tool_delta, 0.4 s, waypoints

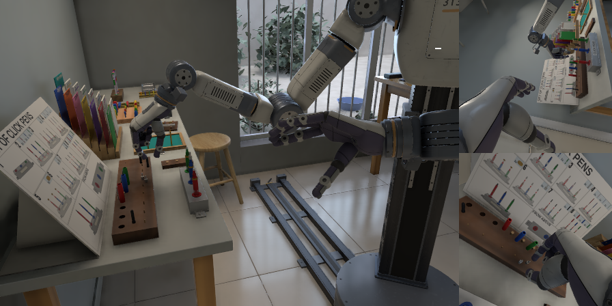R -224 346 828, 1 100 0, -96 1 -26, 7, tips 15 31 124, 15 63 125, 6 44 74, -10 40 66, -21 39 60. L 105 245 519, -83 52 -19, 47 49 -74, 96, tips 15 12 123, 21 -106 124, 4 -106 125, -13 -107 122, -28 -104 102. Base. Camera 453, -1 39 92, 100 4 0

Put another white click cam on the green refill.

R485528535499499522499t500501500i500499500m500500500r500500499l500500499 L500499500500500500500 B500500500
